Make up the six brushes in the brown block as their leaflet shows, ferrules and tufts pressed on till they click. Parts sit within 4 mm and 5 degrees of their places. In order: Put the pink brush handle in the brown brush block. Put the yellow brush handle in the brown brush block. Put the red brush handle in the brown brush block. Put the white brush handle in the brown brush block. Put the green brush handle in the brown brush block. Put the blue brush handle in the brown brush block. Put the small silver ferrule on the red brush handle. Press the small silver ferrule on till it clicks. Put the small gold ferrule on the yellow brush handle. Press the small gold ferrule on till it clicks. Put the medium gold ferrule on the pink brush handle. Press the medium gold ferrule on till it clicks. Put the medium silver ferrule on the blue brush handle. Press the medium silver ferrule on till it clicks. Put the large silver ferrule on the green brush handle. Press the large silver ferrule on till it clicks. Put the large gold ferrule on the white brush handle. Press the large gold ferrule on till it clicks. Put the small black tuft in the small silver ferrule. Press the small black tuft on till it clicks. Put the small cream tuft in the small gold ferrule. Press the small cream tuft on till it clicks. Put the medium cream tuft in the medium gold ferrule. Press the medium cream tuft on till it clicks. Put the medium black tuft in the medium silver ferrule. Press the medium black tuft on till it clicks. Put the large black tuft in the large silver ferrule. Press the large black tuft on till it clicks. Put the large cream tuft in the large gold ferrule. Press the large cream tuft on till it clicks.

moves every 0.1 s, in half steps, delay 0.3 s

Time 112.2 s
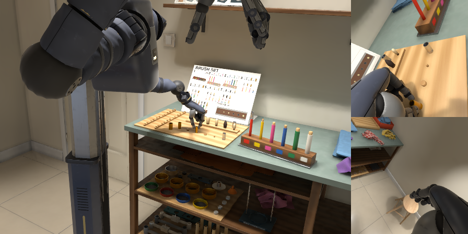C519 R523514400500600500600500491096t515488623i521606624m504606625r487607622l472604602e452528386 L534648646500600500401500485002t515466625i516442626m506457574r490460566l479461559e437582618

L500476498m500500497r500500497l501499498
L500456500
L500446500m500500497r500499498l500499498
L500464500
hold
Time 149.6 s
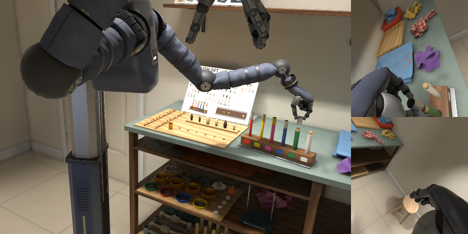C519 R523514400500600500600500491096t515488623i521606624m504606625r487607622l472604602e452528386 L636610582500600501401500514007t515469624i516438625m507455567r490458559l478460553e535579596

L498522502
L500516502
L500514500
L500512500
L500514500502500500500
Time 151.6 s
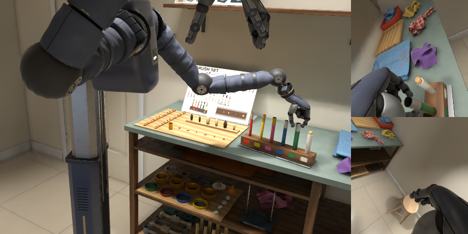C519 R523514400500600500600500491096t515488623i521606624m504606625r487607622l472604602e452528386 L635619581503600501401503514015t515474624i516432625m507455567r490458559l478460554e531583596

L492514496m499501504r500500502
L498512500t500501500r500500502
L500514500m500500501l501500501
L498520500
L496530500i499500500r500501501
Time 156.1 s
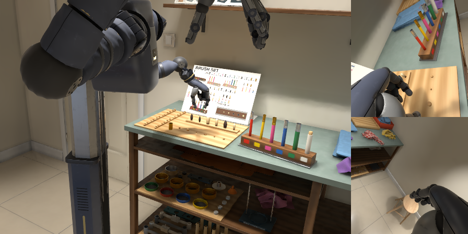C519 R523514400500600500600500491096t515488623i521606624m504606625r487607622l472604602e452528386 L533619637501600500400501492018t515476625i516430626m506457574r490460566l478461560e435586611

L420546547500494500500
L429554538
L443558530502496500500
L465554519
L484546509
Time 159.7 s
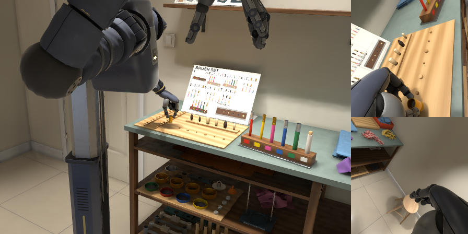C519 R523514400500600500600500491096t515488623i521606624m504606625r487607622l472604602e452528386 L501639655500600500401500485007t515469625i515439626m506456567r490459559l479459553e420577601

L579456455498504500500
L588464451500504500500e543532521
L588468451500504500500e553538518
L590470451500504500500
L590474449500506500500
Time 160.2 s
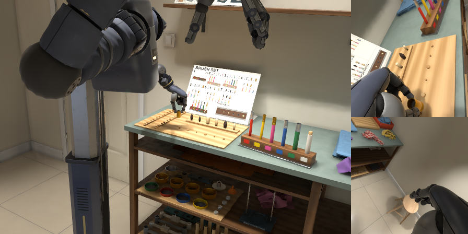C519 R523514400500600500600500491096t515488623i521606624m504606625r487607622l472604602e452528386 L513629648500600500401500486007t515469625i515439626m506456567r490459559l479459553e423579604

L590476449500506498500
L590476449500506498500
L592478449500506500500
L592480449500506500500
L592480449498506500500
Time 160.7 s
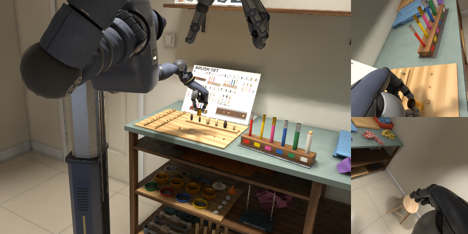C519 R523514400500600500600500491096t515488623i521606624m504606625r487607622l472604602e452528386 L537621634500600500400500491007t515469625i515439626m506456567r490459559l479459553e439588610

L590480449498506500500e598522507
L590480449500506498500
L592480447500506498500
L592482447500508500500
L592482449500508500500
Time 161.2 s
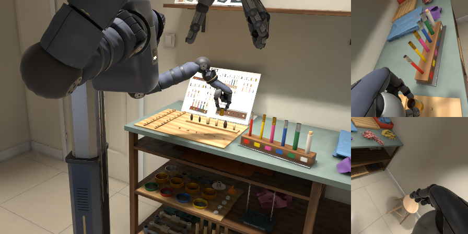C519 R523514400500600500600500491096t515488623i521606624m504606625r487607622l472604602e452528386 L563616620500600500400500497007t515469625i515439626m506456567r490459559l479459553e464595616

L592484449500506498500
L590484449500506498500
L590484447500506498500
L592484447500506498500
L592486447500506498500
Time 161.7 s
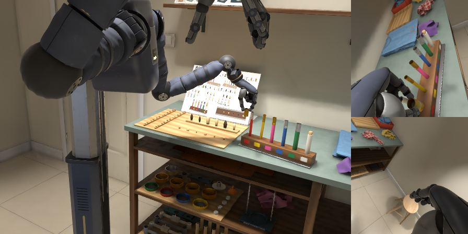C519 R523514400500600500600500491096t515488623i521606624m504606625r487607622l472604602e452528386 L590610605500600500400500503007t515469625i515439626m506456567r490459559l479459553e497595613

L592488447500506498500e584474453
L592490447500506498500
L592490447500504498500
L592494447500504498500
L590496447500504498500
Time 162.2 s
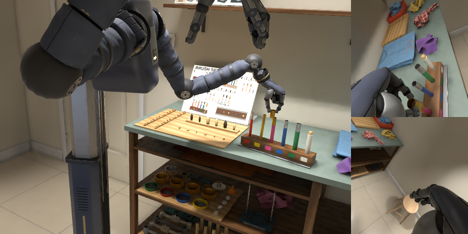C519 R523514400500600500600500491096t515488623i521606624m504606625r487607622l472604602e452528386 L613607592500600500400500509007t515469625i515439626m506456567r490459559l479459553e517590605

L584504451500504498500
L575510457500504498500
L555520468
L535528479
L516522491
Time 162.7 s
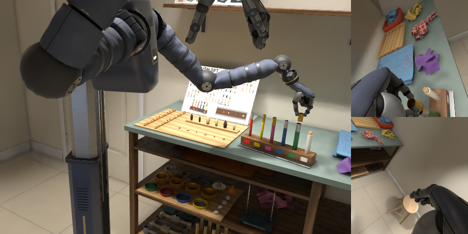C519 R523514400500600500600500491096t515488623i521606624m504606625r487607622l472604602e452528386 L638605578500600501401500513007t515469625i515439626m506456567r490459559l479459553e538577592

hold
hold
hold
L498512500
L498524500
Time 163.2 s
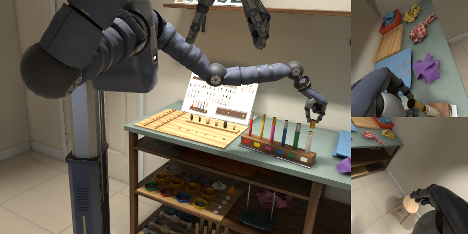C519 R523514400500600500600500491096t515488623i521606624m504606625r487607622l472604602e452528386 L647610573500600500401500514007t515469625i515439626m506456567r490459559l479459553e544570587

L500522500
L500514502
L500512502
L498514500
L500514498
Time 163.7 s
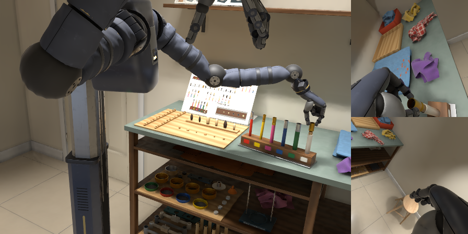C519 R523514400500600500600500491096t515488623i521606624m504606625r487607622l472604602e452528386 L647613573501600500401501514007t515469625i515439626m506456567r490459559l479459553e544571587

L500516500
hold
hold
L500502500
hold
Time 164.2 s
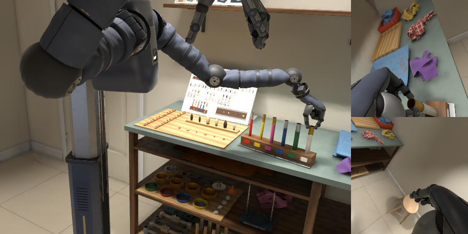C519 R523514400500600500600500491096t515488623i521606624m504606625r487607622l472604602e452528386 L647617573501600500401501514007t515469625i515439626m506456567r490459559l479459553e543571586

Lt501494499i501506499
Lt500498500i500502500
L498500500t500501500i500499500
L498502500t500502500i500498500
L498504500t500503499i499497499
L498504500498500498500t500504500i499496500
L496504498t500510499i499489499m500500502r500500502l500501502
L494504498500500498500t500513500i500485500m500502504r500502503l500500503
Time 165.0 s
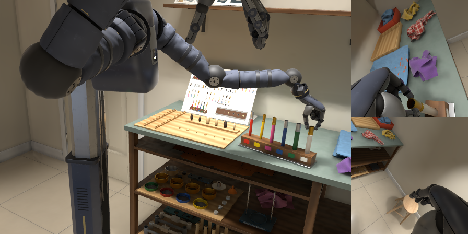C519 R523514400500600500600500491096t515488623i521606624m504606625r487607622l472604602e452528386 L646618573501600500401501514010t515471625i515437626m506456567r490459559l479459553e543572586

L494504498500500496500m500502504r500502503
L494506498i500495500m500500505r500501503l500500503
L494508498500500496500
L494508496r500500502
L492510496500500496500m500499501r500500502
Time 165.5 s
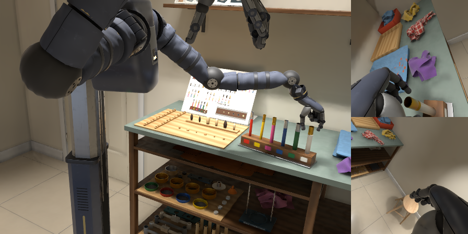C519 R523514400500600500600500491096t515488623i521606624m504606625r487607622l472604602e452528386 L645619572503600500401503514029t515484625i515422626m506458570r490460562l478459556e541574587

L490510496498500496500l500501501
L490512496498500496500r500499501l501501502e484516513
L494512498500500496500l500501501e490510514
L498512500l500500501e496502510
L498516500e498500504
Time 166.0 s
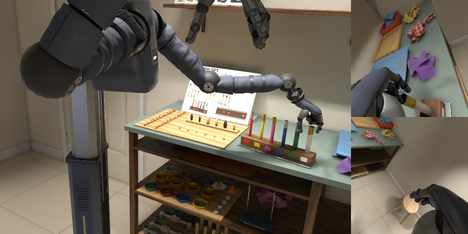C519 R523514400500600500600500491096t515488623i521606624m504606625r487607622l472604602e452528386 L643622571507600499401507514032t515486625i515421626m506456574r490461566l478460559e537579588

L498520500
L496532500
L496540500m499500502
L494542502
hold
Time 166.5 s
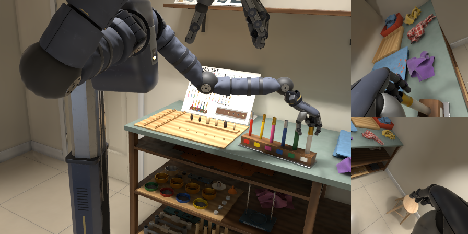C519 R523514400500600500600500491096t515488623i521606624m504606625r487607622l472604602e452528386 L643623571509600499401509514032t515486625i515421626m507456572r490460566l478461560e536579589

Lm500500504
hold
Lm500500505
L492536504
L494524504
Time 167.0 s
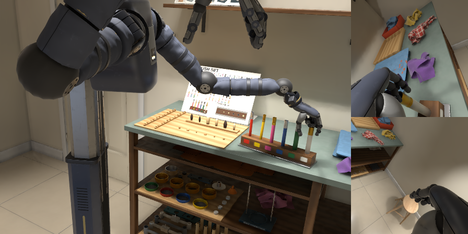C519 R522514400500600500600500491096t515488623i521606624m504606625r487607622l472604602e452528386 L643624571512599499402512514032t515486625i515421626m506456571r490460566l478461560e536579589

L496510504m500500506
L498498502m500500506
L500488502498500506500
L502478502500500512500
L506466504503500516500m500500501
L508450504500500512500m500501498
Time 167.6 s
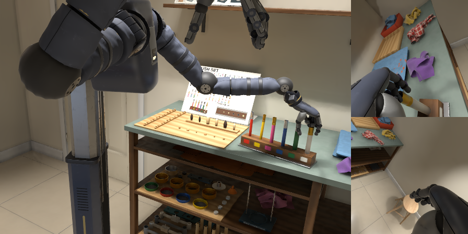C519 R523514400500600500600500491096t515488623i521606624m504606625r487607622l472604602e452528386 L643623571509600499401509514032t515486625i515421626m506457575r490460566l478461560e536580589

L504438506t500495500i500505500m500500497
L483438525t500488500i500513500m500500497
L460450545t500488500
L440470562500498500500t501496499i501505499m500500499l501500499
L430484572500496500500t501493498i501507498m500500497r500500497l501500498
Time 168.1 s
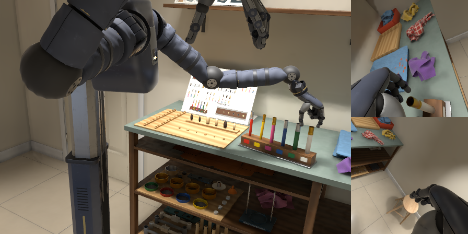C519 R523514400500600500600500491096t515488623i521606624m504606625r487607622l472604602e452528386 L644612572500600500401500514030t515485625i515422626m506457576r490460566l478461560e542573589

L427498577500496502500t500499500i500503500m500499500r499500500l500501500
L427504577500496502500t500495499i500506499m500500499r500500499l500500499
L427508577500494502500m500500497r500499498l500500498
L427508577500494500500t500501500i500497500m500500501r500500501l500500501
L427510577500494500500
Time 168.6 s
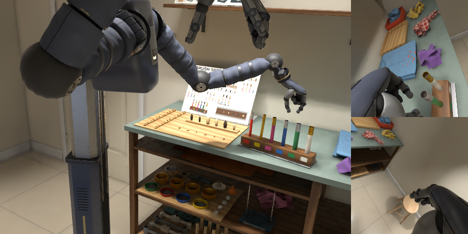C519 R523514400500600500600500491096t515488623i521606624m504606625r487607622l472604602e452528386 L626605590500600500401500511011t515473624i515436625m506457573r490460565l479461559e526583606

L427512577500494502500r500500502
L429514576500494502500t500501501r500500501
L429514574500494502500
L429514574500494500500
L429514574500494500500
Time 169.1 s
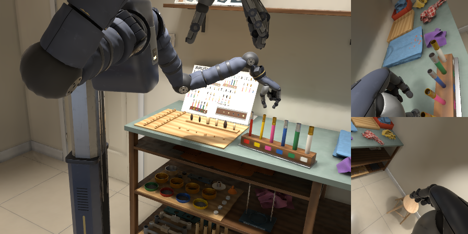C519 R523514400500600500600500491096t515488623i521606624m504606625r487607622l472604602e452528386 L608607609501600500400501506012t515473624i516434625m506456574r490460566l478461560e510587618

L429516576500492502500
L429518574500492502500
L429518574500494500500
L429518574500494500500e432498508
L429520574500492502500
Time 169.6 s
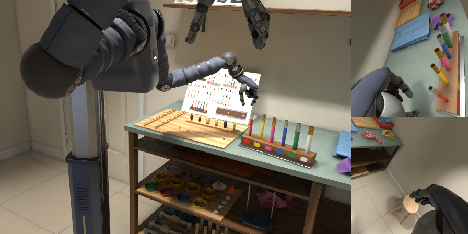C519 R523514400500600500600500491096t515488623i521606624m504606625r487607622l472604602e452528386 L588611629500600500400500500013t515473625i516434625m506456574r490460566l478461560e489588627

L428524572500492502500
L430526572500494500500
L431526574500494500500
L431528574500494502500
L432532570500494502500
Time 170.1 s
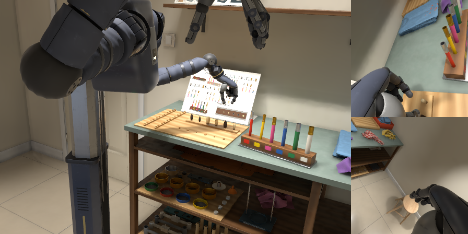C519 R523514400500600500600500491096t515488623i521606624m504606625r487607622l472604602e452528386 L569616650500600500400500493013t515473625i516434625m506456574r490460566l478461560e470587630

L434540568
L436546566502496500500
L446552558502494500500
L456556546
L473554527500498500500
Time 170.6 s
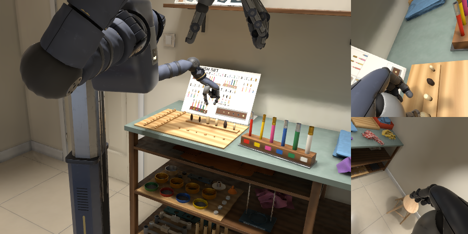C519 R523514400500600500600500491096t515488623i521606624m504606625r487607622l472604602e452528386 L550625669500600499401500488013t515473625i516434625m506456574r490460566l478461560e458584630

L486546512
L496526504
hold
hold
L500518500t500497500i500502501
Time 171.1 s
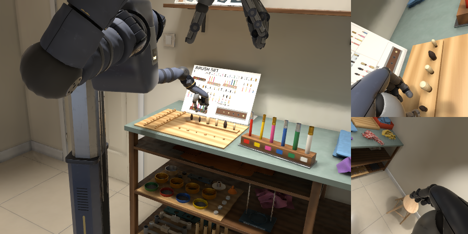C519 R523514400500600500600500491096t515488623i521606624m504606625r487607622l472604602e452528386 L540639679500600500401500485013t515473625i516434625m506456574r490460566l478461560e456585628

L498536500t500495499i500501500r500500499l501500499
L500540500t500493499i500505499m500500497r500500497l501500497
L500534500t500499500i500501500m500500501r500500501l501500500
L500524500t500502500m500500501r500500501l500500501
L500516500
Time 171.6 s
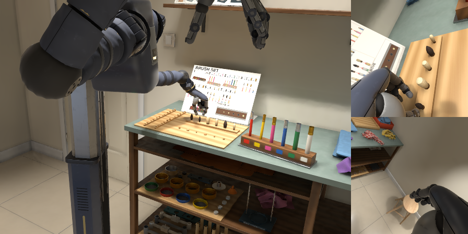C519 R523514400500600500600500491096t515488623i521606624m504606625r487607622l472604602e452528386 L540643680500600500401500485010t515471624i516435626m506456574r490460566l479461560e457586627

hold
hold
Lt500497500i500505500
Lt500496500
Li500506500
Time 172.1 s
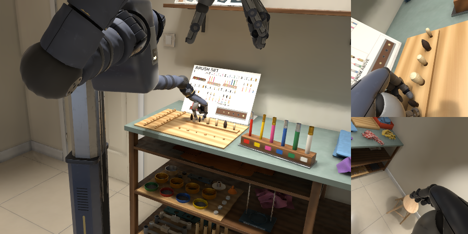C519 R523514400500600500600500491096t515488623i521606624m504606625r487607622l472604602e452528386 L540649680500600500401500485009t515470624i516436626m506457574r490460566l479461560e459587626

Lt500497501i501506500
Lt500497501i501506500
Lt500501500
Lt500496498i500505498m500500499r500500499l500500499
Lt501494497i501506497m500500497r500500497l500500497
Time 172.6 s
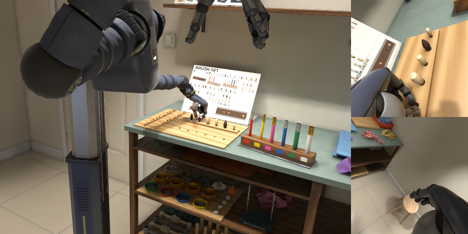C519 R523514400500600500600500491096t515488623i521606624m504606625r487607622l472604602e452528386 L540649680500600500401500485003t515467624i516442626m506456574r490460566l479461560e459587626

L498500500t501491498i501506498l501500497
L498488500m500500497r500500497
L500474498m500500497r500500497l501499498
L500456500i501508498m500500497
L500448500e488492504
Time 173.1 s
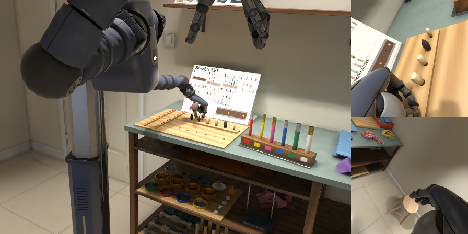C519 R523514400500600500600500491096t515488623i521606624m504606625r487607622l472604602e452528386 L540649680500600500401500485001t515466624i516444626m506456572r490460563l479461557e459587626

L500464500t500494498m500500497r500499498l500499498
L500488500
hold
hold
L515480483
